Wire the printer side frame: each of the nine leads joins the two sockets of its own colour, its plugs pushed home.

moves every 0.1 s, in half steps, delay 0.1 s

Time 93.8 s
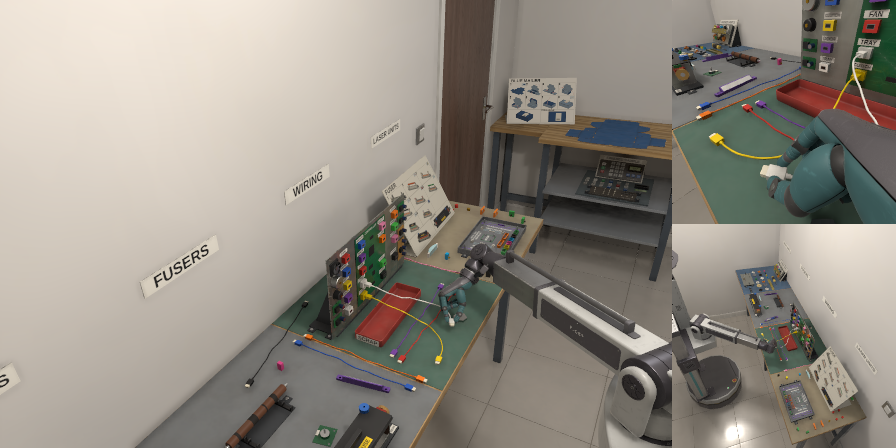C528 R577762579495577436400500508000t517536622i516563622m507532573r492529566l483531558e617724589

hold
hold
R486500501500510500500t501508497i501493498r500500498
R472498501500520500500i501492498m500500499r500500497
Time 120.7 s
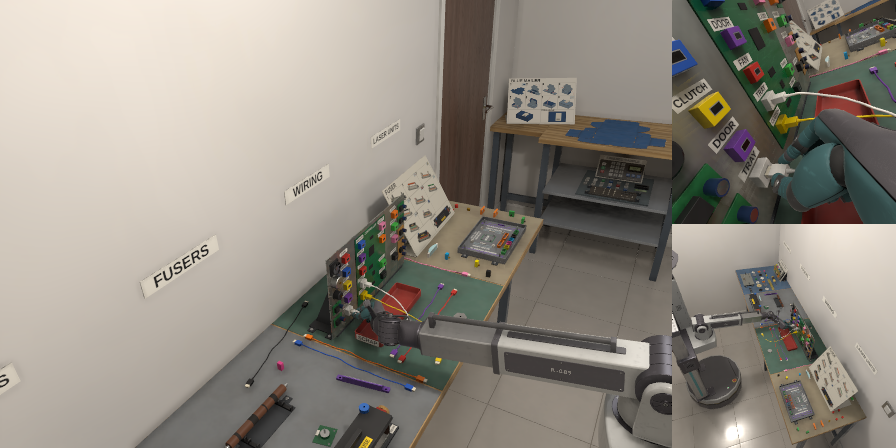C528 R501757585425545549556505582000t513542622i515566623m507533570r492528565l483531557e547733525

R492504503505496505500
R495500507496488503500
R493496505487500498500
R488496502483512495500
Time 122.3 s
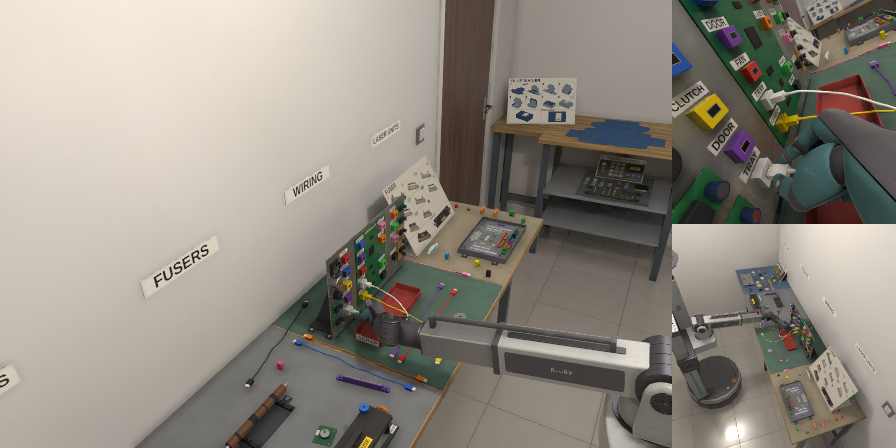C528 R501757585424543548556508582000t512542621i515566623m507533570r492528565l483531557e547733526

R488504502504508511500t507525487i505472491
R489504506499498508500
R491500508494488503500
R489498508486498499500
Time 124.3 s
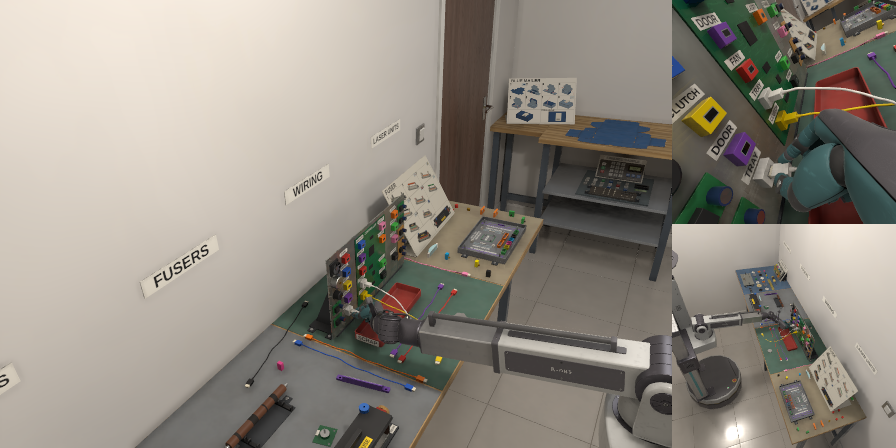C528 R500757585423541549559514580000t511543620i515567623m507533570r492528565l483531557e545732526

R484502501505518505500
R486502501505516505500
R489502504501502504500
R489500508496490501500
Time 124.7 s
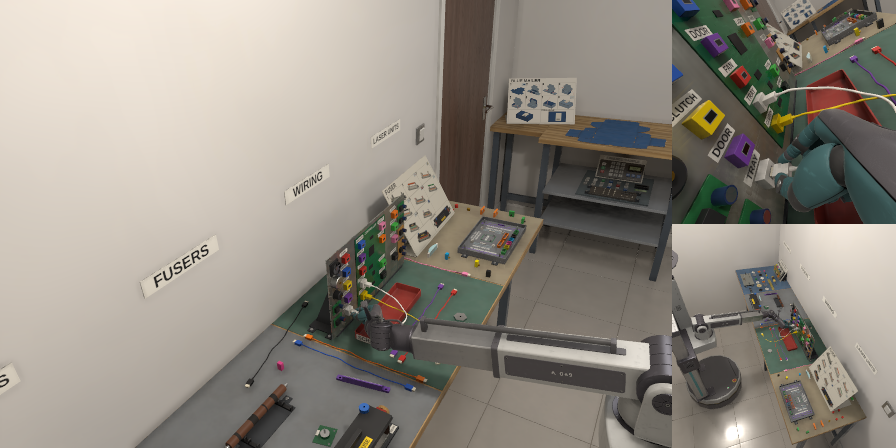C528 R500757585427537557566514574000t510544620i515568623m506533570r492528565l483531557e541734524

R489498508487500498500
R485498507483512497500
R485500507489504496500
R489502508498490498500
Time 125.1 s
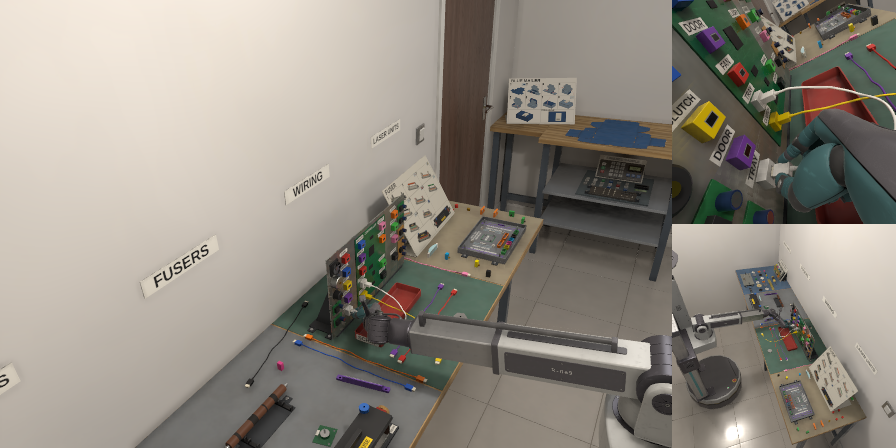C528 R499756585429544556568519571000t510544620i516568623m506533570r492528565l483531557e539729526

R491506508509484504500
R491508508514488508500
R491506506505502505500
R490500502492514503500
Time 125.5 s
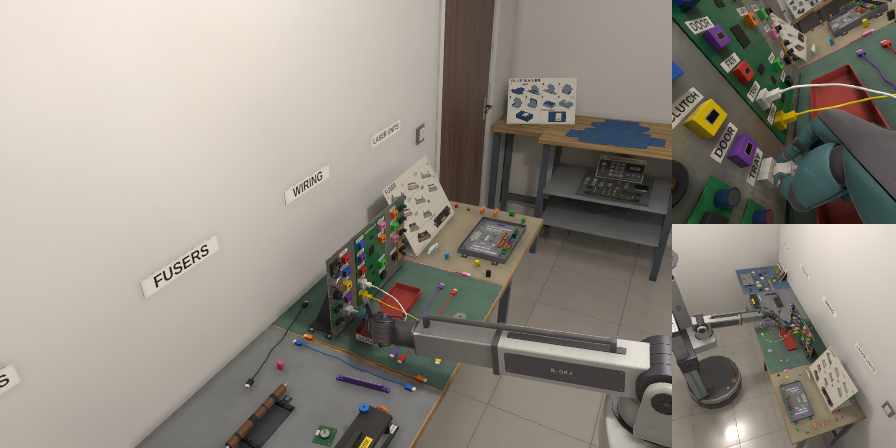C528 R499757586425539553562517576000t511543620i516567623m506533570r492528565l483531557e542732526

R490500502492508499500
R492502503499496496500
R494502503502492498500
hold
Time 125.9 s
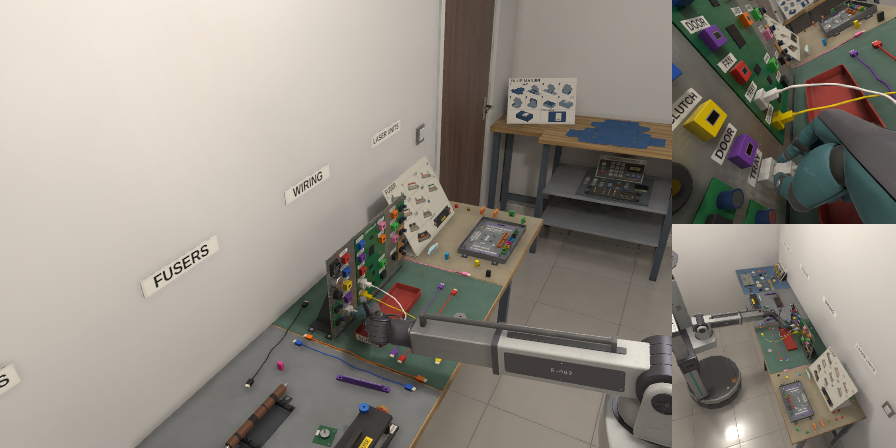C528 R499756585427541555565518574000t511543620i516568623m506533570r492528565l483531557e540731526

R492502503
hold
R492502503502500500500t508526486i505468489
R491504504508504501500t508528485i505466488
R488504502514504501500t508528484i506465488
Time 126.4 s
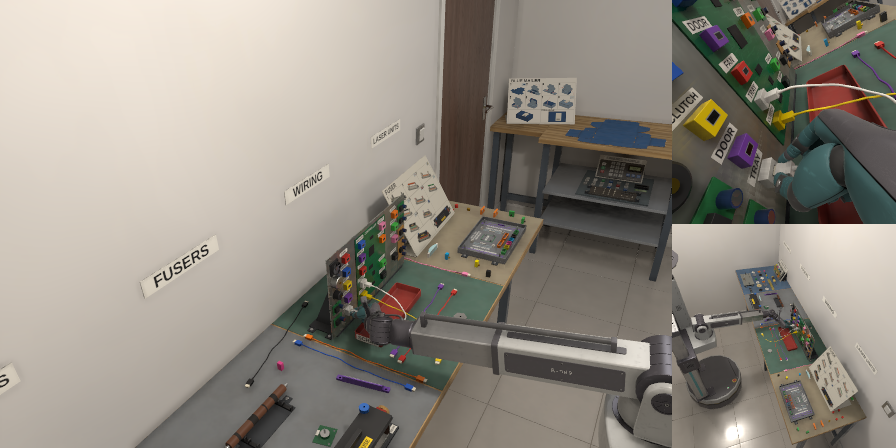C528 R499756586427539556566517574000t511543621i515567623m506533570r492528565l483531557e540732525

R489504504508496501500
R491502508498488500500
R489500508487498498500
R485500507481510497500
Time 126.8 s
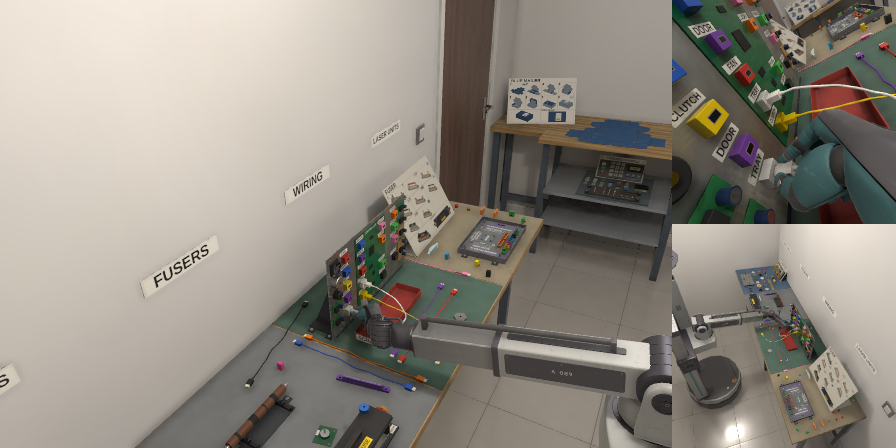C528 R499756586426539555565517575000t510544620i515567623m506533570r492528565l483531557e540732526

R485500507487504498500
R487504506498492500500
R491506506509486504500
R491508506514486508500
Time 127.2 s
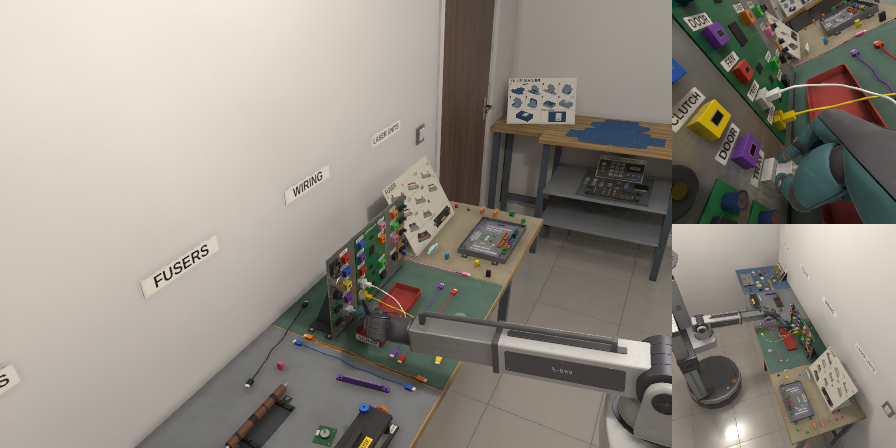C528 R498756586425540553563518575000t510544620i515567623m506533570r492528565l483531557e541731527

R489506504503500506500
R486502502490514502500
R487502504492508499500
R489502504499496496500
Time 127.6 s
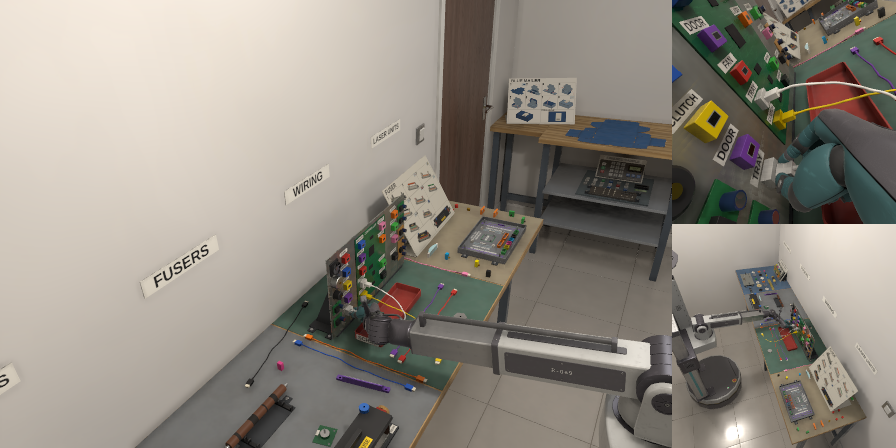C528 R498756586427540555566521572000t509544620i515567623m506533570r492528565l483531557e539731526

R489504506502492498500
hold
R489504504500498500500
hold
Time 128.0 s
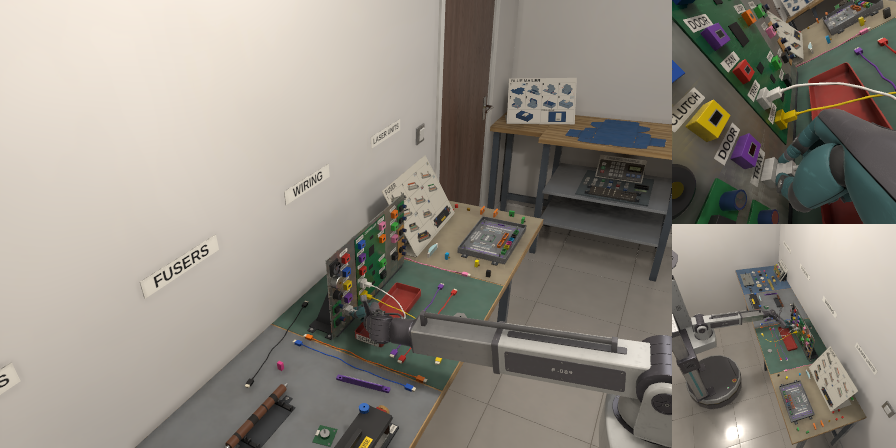C528 R498756586426540553564519575000t509544620i515567623m506533570r492528565l483531557e540731527

Rt510526486i506467489
R492502503t509524488i505470491
R494502503t509522489i505471491
Rt507513494i503479495m500500503r500501502l500500502
Rt505494500i500494499m500501510r500500505l500500509
Rt505480502i499504500m500502510r499501509l499501509
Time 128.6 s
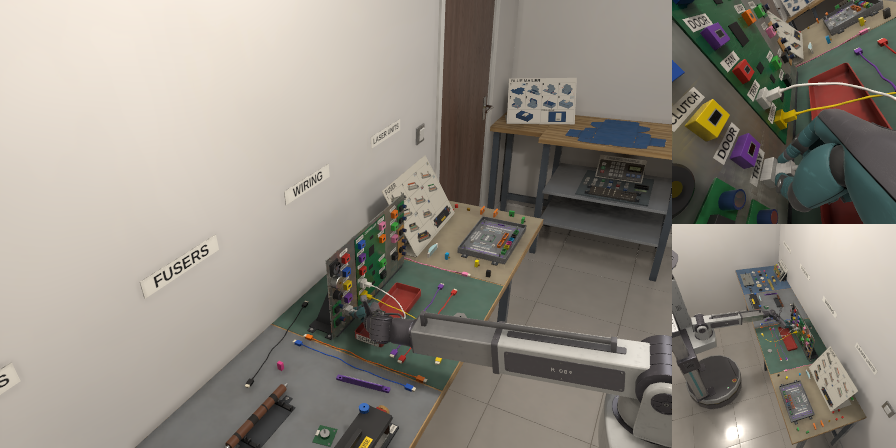C528 R498756586426540553564519575000t510544620i516568623m506533571r492529565l483531557e541731526

Rt505479502i500506500r499501507l499501511
Rt503480501i500506500m500501503r499502506
Rt501492500m500501503r500502506
Rt499499500i499501500m500501503r500502506
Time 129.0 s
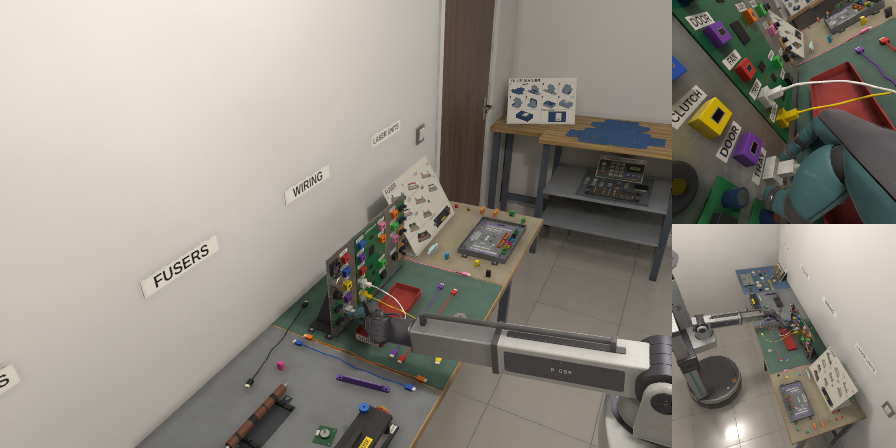C528 R497756586425540553564519575018t516521622i515573623m507535581r491530576l482532569e540731527

R500500502t499502500i500499500m500501503r500502504l501501502
R505502507m500501503
R510502510t500503500i500498500m500501504r500501500
R515504503505496495500t500505500i500495500r500499498
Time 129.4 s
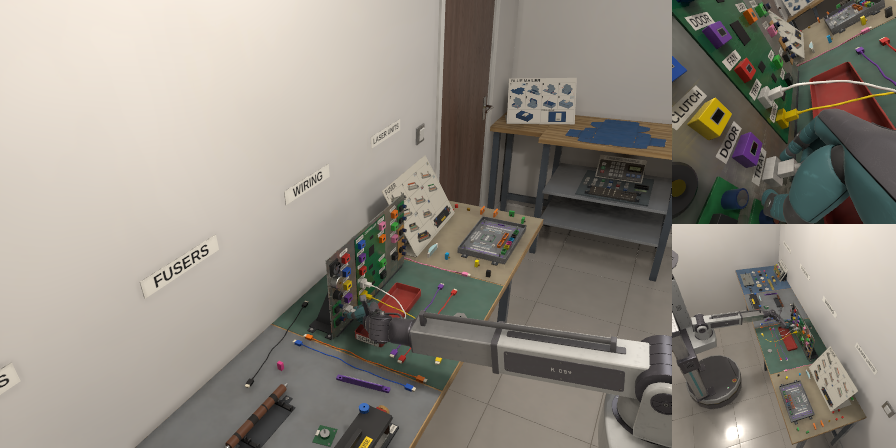C528 R498756587425540553564519575018t515522622i515573623m507536584r491532581l482532571e541731527

R519504494511490492500t500505499m500500501r500499497l500500499
R524502488514486489500t499500500i500499500r500499498l499500500
R526502485516484487500t500501500i500497500
R524504486514484487500i500499500l500500501
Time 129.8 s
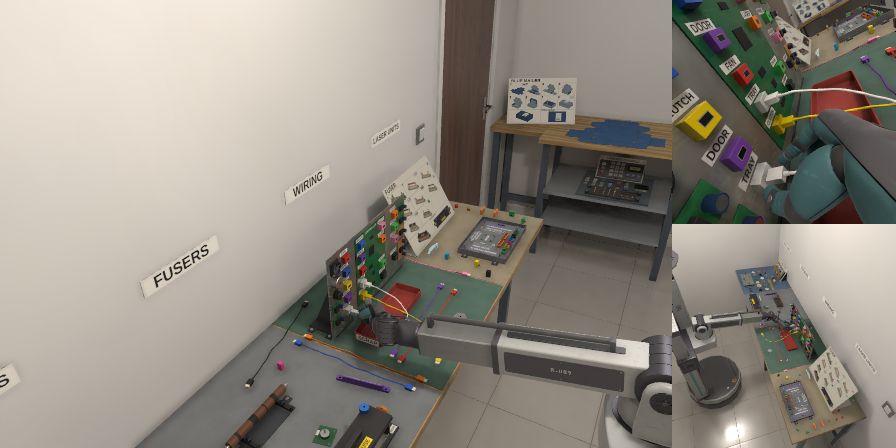C528 R503757585424541550558509581012t515526622i515569623m507536586r491531579l482532570e549734525

R519504491511488492500
R509502494505494495500m500500501
R502500500502498498500
hold
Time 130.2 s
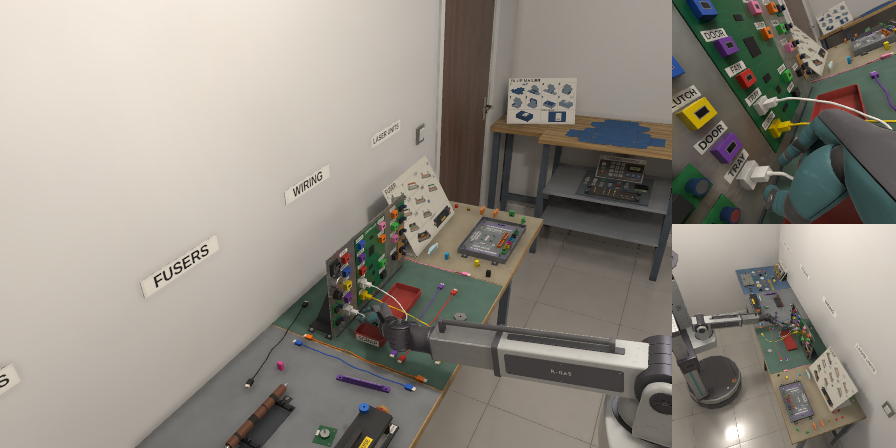C528 R506757583423542548552500585011t515526622i515568623m507536587r491531579l482532571e553735524

R500500502
hold
R501500504
R499500506500498500500t500501500i500497500
Rt500505500i501494499
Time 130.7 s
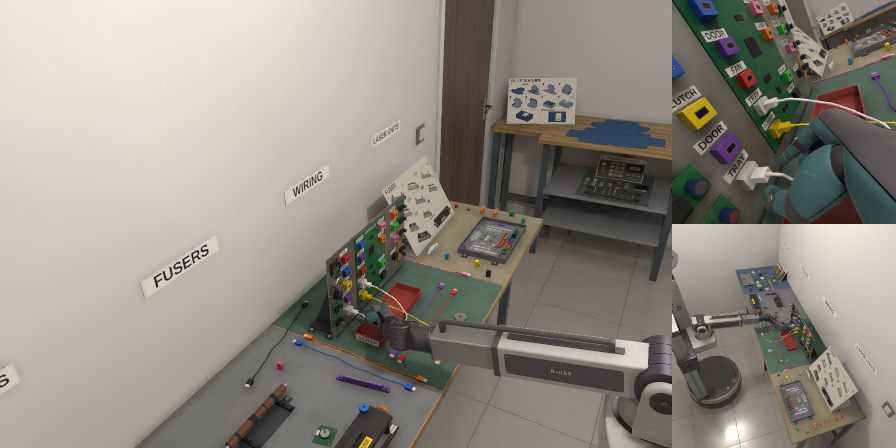C528 R506757584423542547552500585011t515526622i515568623m507536587r491531579l482532571e553735524

hold
Rt500504500
Rt500504500i500501500
Rt500504500i499503500
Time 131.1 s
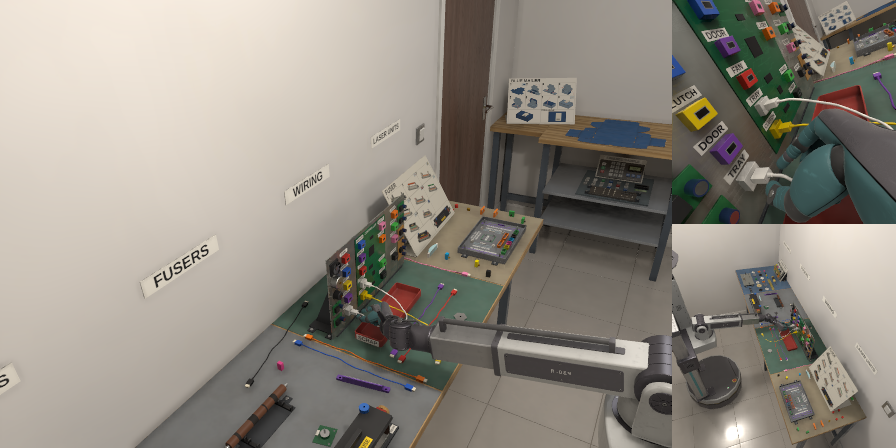C528 R506757584422542547552500586002t515532622i516563622m507536587r491531579l482532571e554735524

Rt500504500i499503501
Rt499504500
Rt500504500
Rt500504500i501497500
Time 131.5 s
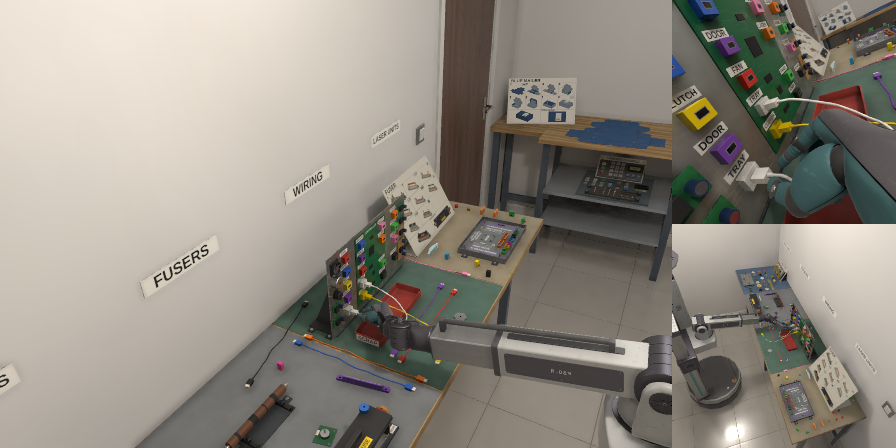C528 R506757584422542547552500586000t515536622i515566623m507536587r491531579l482532571e554735524

Rt500504500i501495499
Rt500504500
Rt500504500
Rt500505500i499503501
Ri499504501
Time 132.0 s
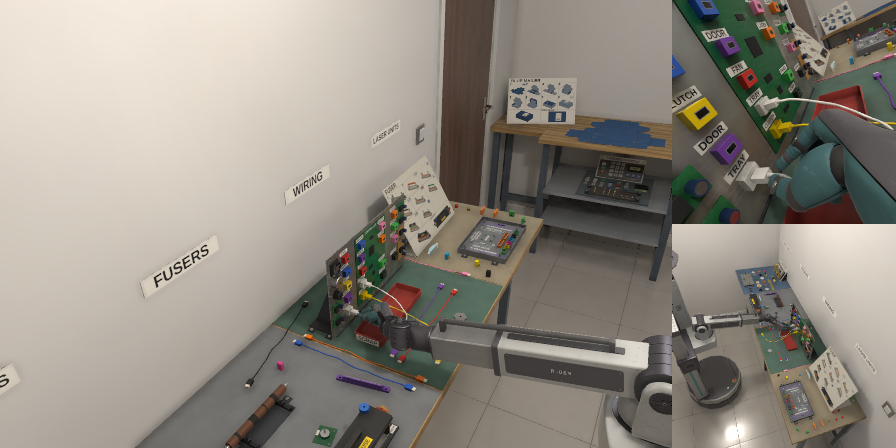C528 R506757584422542547552500586000t515539623i516562622m506537588r491531579l482532571e554735524

Rt500506499i500502500
Rt499507499i500498500m500499499
Rt499507499i500499500
Rt500508498i500501500
Ri500499500
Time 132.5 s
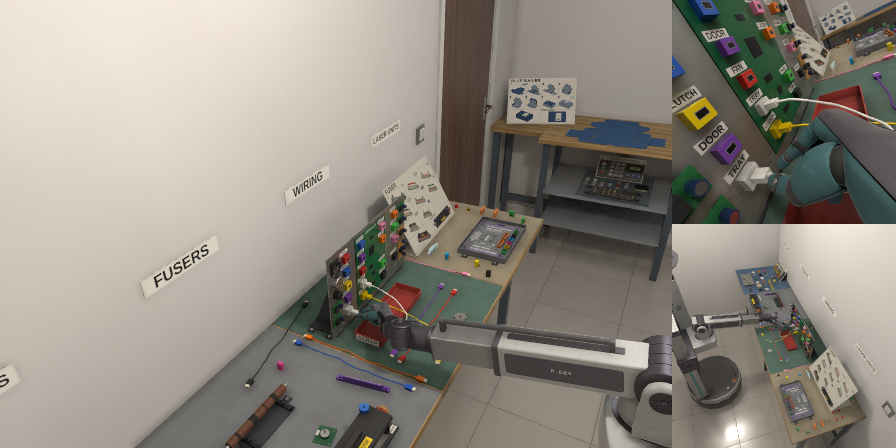C528 R506757584422542547552500586000t516540624i516563622m506538588r491531579l482532571e554735524

Ri501496499
Rt499507498
hold
R497500505i499504501
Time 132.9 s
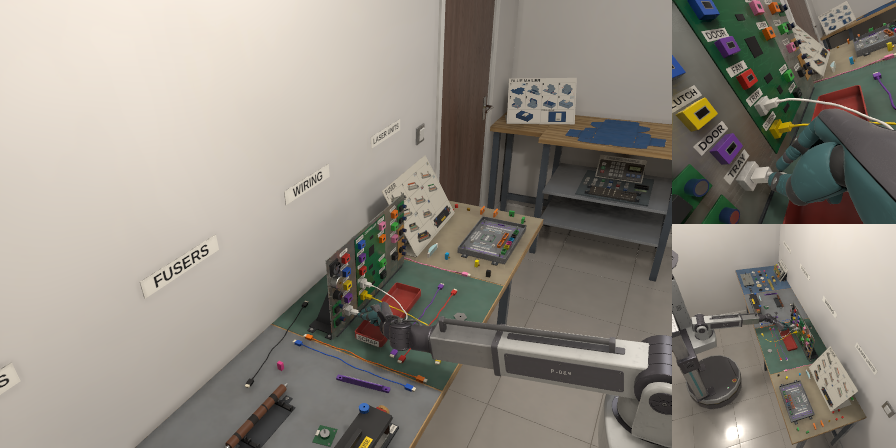C528 R506757584422542547552500586000t516541624i517560621m506538588r491531579l482532571e554735524

R491500506i499505501
R489502508t499505498
R489502508t499504498i500499500
R489502504495500505500i500496499
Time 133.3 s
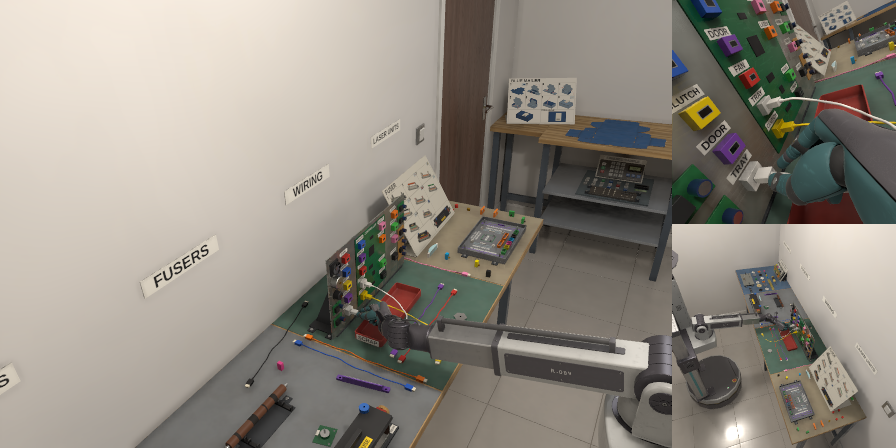C528 R505757585422542547552500586000t515541624i516564623m506538588r491531579l482532571e552735525

R488502502489498508500t500503498i501495499
R489502504t501502499
R491500506496500501500t501501499i500503500
R491502506i499508501
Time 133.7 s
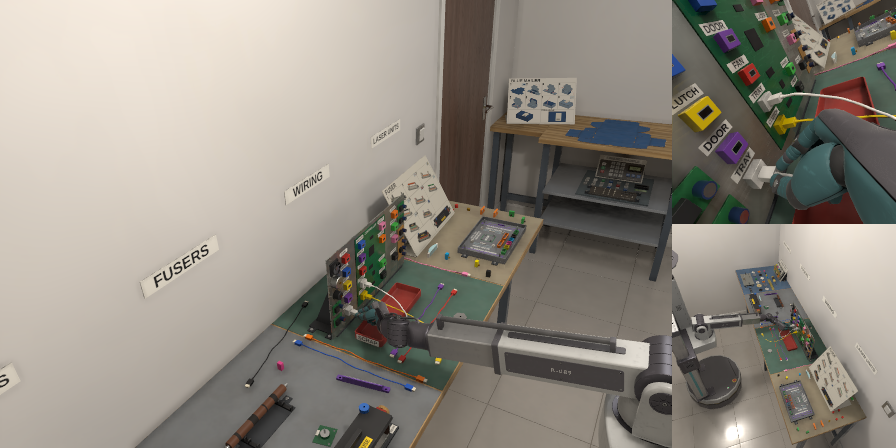C528 R503757585421542544551506586000t514540622i516560622m506537587r491531579l482532571e552734526

Rt502508497i500501500m500498498r500500498l501500499
Rt502509497i500496500m500498496r500499496l501499497
Rt503510496i501493499m500498496l501499496
Rt503508497i501497499m500498496r500499496l501499496
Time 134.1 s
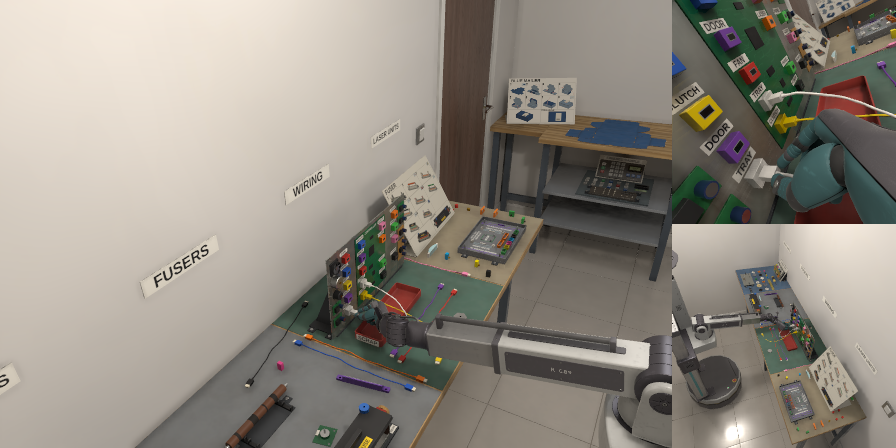C528 R503757585421542544551506586000t513541621i516563622m506537586r491531577l482532569e552734526

R495502507500496500500m500498496r500499496l501500497
R494500509498494502500i500498500m500498496r500499496l501500498
R491500508498502502500r500499496
R491502504498510500500t503507498r500500497
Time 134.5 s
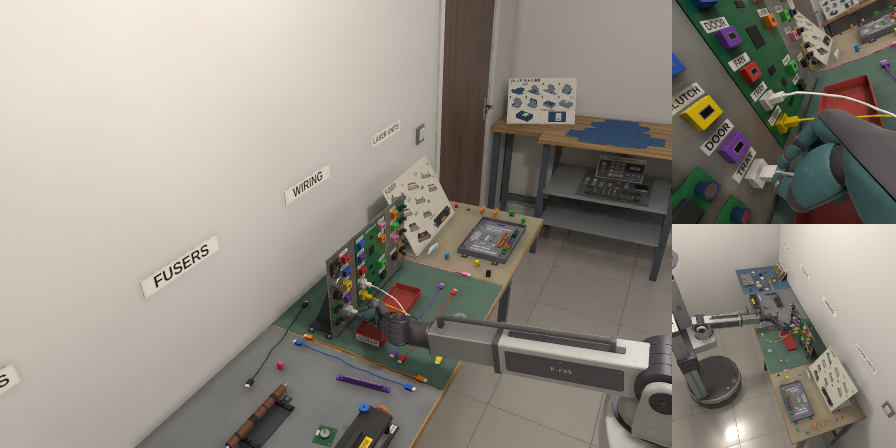C528 R503757585419541542549507587000t512542621i516563622m506537584r492530573l483531564e552734527

R491504506500506500500m501498497
R493504507500496500500t504508498i501495499
hold
R493502507m500498497
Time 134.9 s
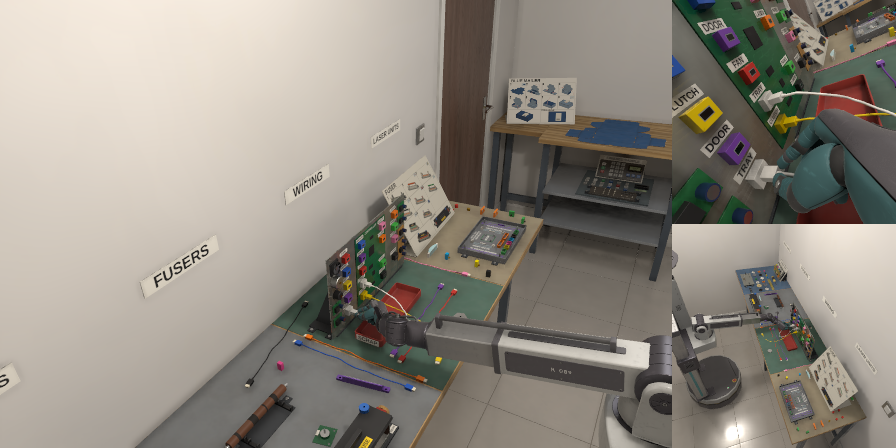C528 R503757585420542544551508586000t512542621i516563622m506536583r492530571l483531564e552734527

hold
hold
R491502508500496500500
R492504510498494500500
R489504508498502502500
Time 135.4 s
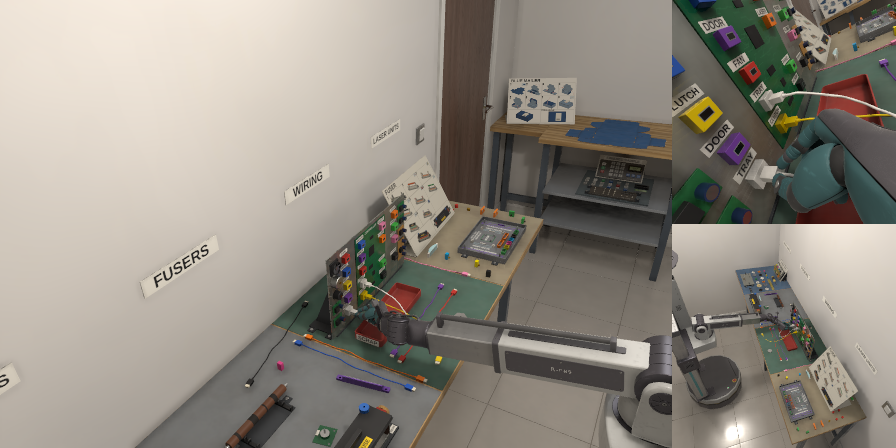C528 R503757585419542542549508587000t512542621i516562622m506536582r492530571l483531564e552733527

R487504504498510502500
R487504506498506500500
R487504508500496500500
R490504510
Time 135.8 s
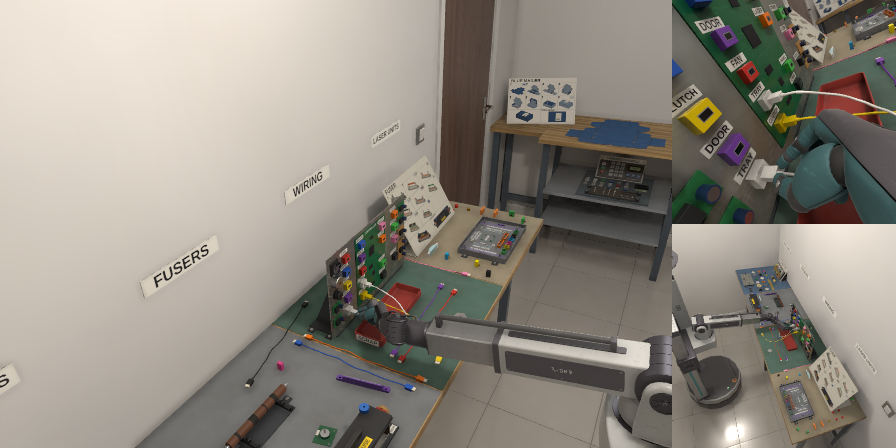C528 R503757585420542543551510585000t511542621i516563622m506536582r492530571l483531564e552733527

hold
hold
R494502503t504506499i500497500m501499499r500500499
R500500500t504498500i500501500m500499501r500500502l500500502
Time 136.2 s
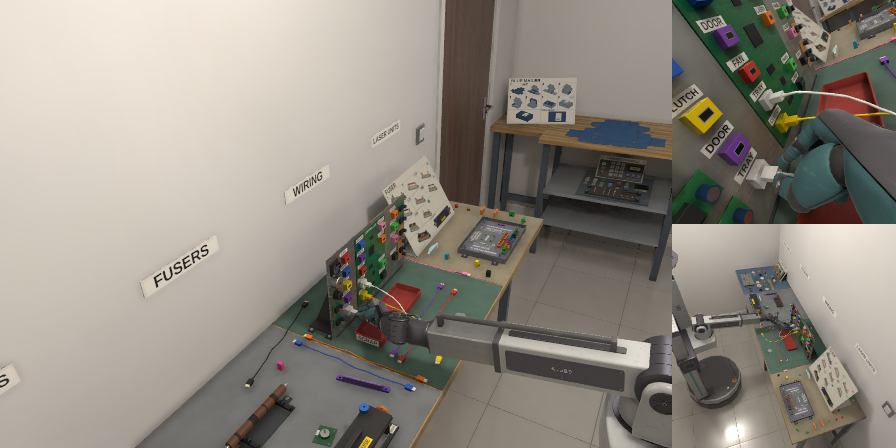C528 R503757585419541542550510586000t512542621i516563622m506536582r492530571l483531564e552733527

R500500500t503488501i499504501m500500504r500501503
R500498500t502485501i499506501m500500504l500500502
R509492494t502485501r499501503l500501502
R523486490500502498500t501492500m500500502r499501503l500501502
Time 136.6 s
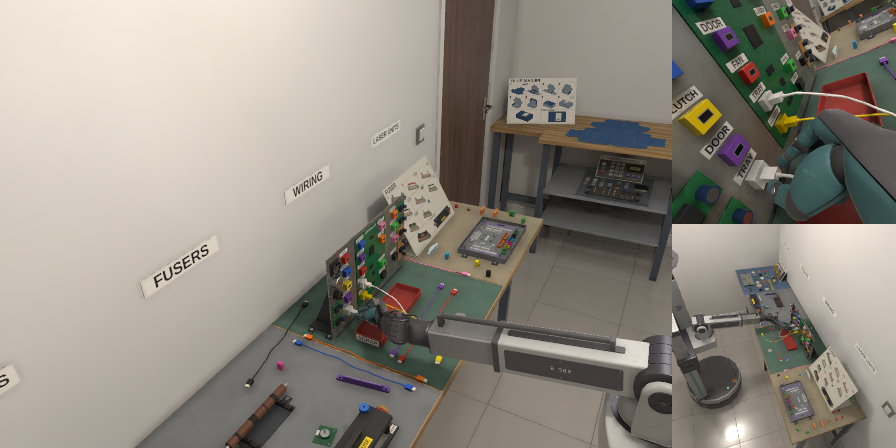C528 R503757585419541542550509586006t515530622i515567623m506536586r492531574l482531566e553733527

R546486496497512496500t500498500l500501502
R564490505495522495500r500500502l500501502
R575494513495528493500l500501504
R579496518492532491500l500501502
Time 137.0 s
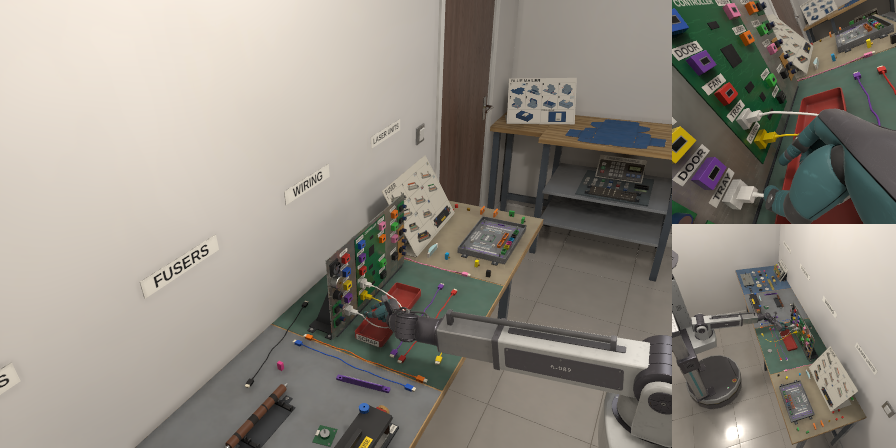C528 R517754585427546551561510578011t515526622i515569623m506536587r491531578l482532569e559729524

R579498520492534489500l500500502
R579500522492536489500
R580500524492536489500
R576500525492536491500
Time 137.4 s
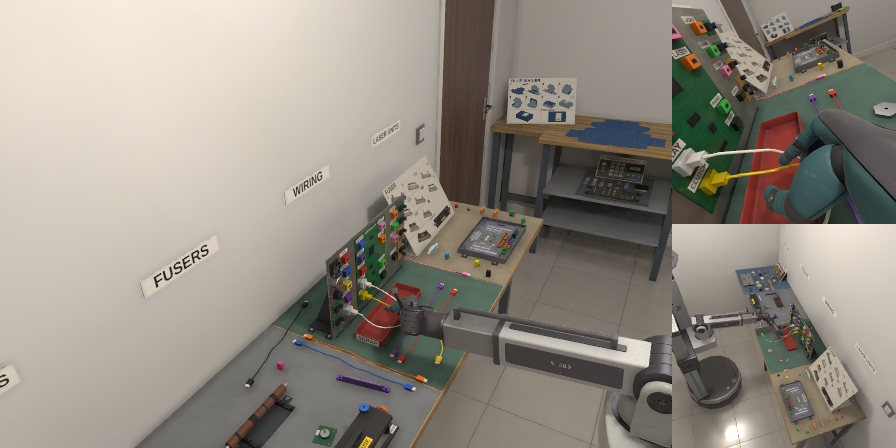C528 R535754590446554564580509560011t515526622i515569623m506536587r491531579l482532570e563725526

R570498528492536491500
R565498533490536492500
R559500536490534492500
R554500539490534492500
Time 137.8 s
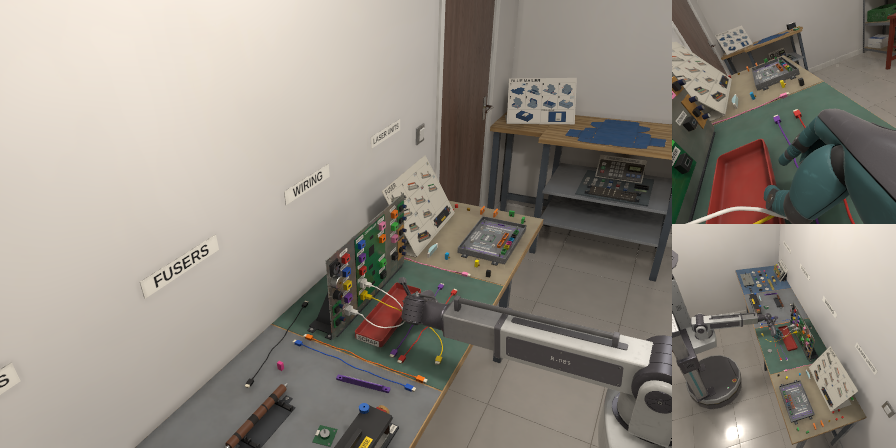C528 R549754595464560571591508540011t515526622i515569623m506536587r491531579l482532570e563723531

R551500544489536494500
R547500546489536494500
R541500549489534494500
R538500552489534496500
